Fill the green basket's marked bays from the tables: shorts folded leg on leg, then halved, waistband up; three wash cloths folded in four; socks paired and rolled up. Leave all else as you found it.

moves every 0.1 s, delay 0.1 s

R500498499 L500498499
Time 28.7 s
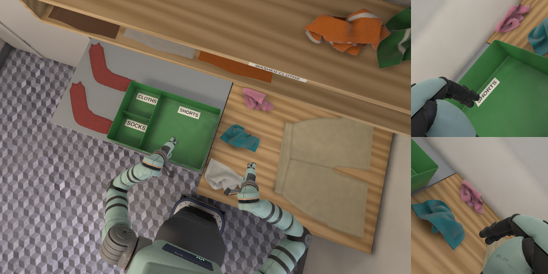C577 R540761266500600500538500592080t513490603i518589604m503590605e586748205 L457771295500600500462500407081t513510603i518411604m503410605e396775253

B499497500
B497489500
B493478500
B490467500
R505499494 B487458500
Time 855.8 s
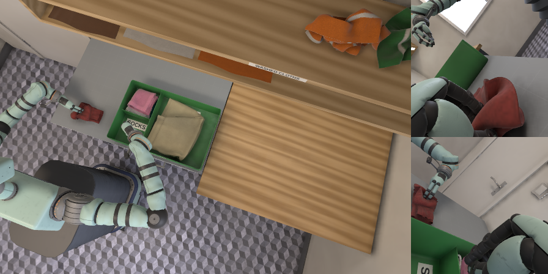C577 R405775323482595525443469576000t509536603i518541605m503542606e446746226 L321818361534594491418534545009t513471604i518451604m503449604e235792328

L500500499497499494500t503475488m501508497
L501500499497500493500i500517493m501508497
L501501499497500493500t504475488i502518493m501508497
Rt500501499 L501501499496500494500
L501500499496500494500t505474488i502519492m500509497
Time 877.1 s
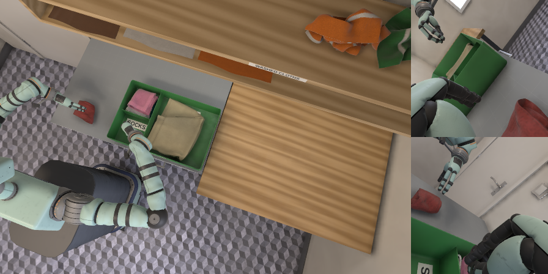C577 R405775323482595525443469576000t510536603i518541605m503542606e446746226 L327795358518598503409515537081t513511603i518414605m503411605e236778339

L486496504500501499500
L487497503500501498500
L492498501
hold
hold
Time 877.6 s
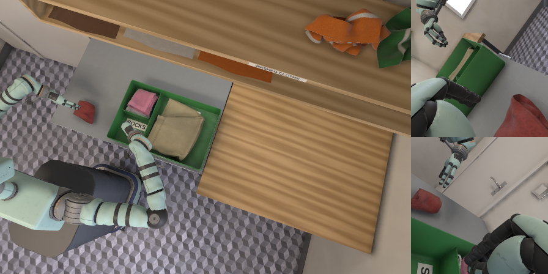C577 R405775323482595525443469576000t510536603i518541605m503542606e446746226 L321794360521598503410518539081t513511603i518414605m503410605e231777338

hold
hold
hold
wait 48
L498499496504496499500
L498500493508492499500
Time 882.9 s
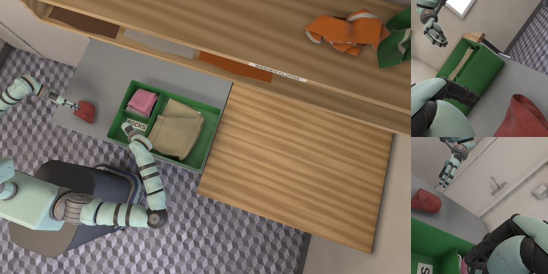C577 R405775323482595525443469576000t510536603i518541605m503542606e446746226 L321794360520598502410518539081t513511603i518412605m503410605e232777338

L498501492509491499500
L498502491509491498500
L498502491510490498500
L498502491511489498500e494515486
L498503490511489498500
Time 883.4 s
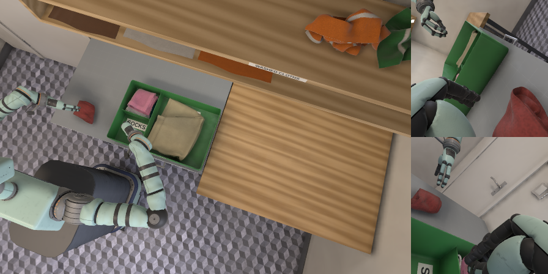C577 R405775323482595525443469576000t510536603i518541605m503542606e446746226 L320795357521595523405515526081t513511603i518412605m503410605e226781332

L498504490511489498500
L498503491511489497500
L498504491512489498500
L499505491513489500500
L499505491513489502500
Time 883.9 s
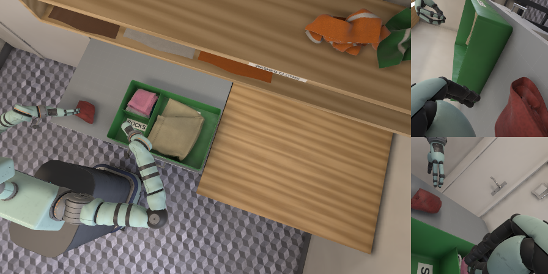C577 R405775323482595525443469576000t510536603i518541605m503542606e446746226 L319797353517587547401515508081t513511603i518412605m503410605e224791322

L499505491512489502500
L499505492512490502500
L499505493512490503500
L499506493512490503500
L499506493512490503500
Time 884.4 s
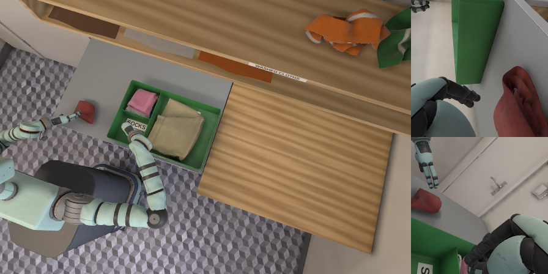C577 R405775323482595525443469576000t510536603i518541605m503542606e446746226 L319800349504575566401512493081t513511603i518412605m503410605e230803312

L499506493511491502500
L499506494510492502500
L499505495509492502500
L499502497
L499500499502499501500
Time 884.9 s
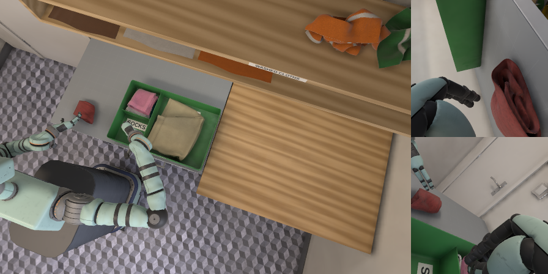C577 R405775323482595525443469576000t510536603i518541605m503542606e446746226 L318804346487558580404511476081t513511603i518412605m503410605e235810302

hold
L499499500500500500500
hold
hold
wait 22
R505495497500499499500 L499495501496503500500
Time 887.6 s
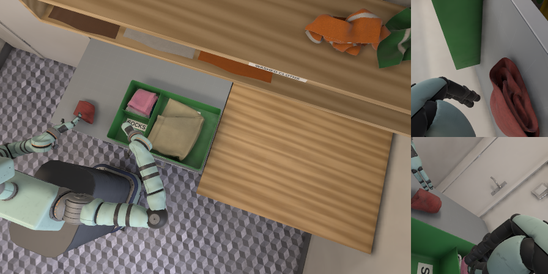C577 R405775323482595525443469576000t510536603i518541605m503542606e446746226 L318804346485557581404510475081t513511603i518412605m503410605e236810302

R512492494499498499500 L500491503491505499500
R516490493499497499500 L501490504489506499500
R517490493499497499500 L501491505489507500500
R517490493498496499500 L501491505488508500500
R518489492498496499500 L501491505487508500500
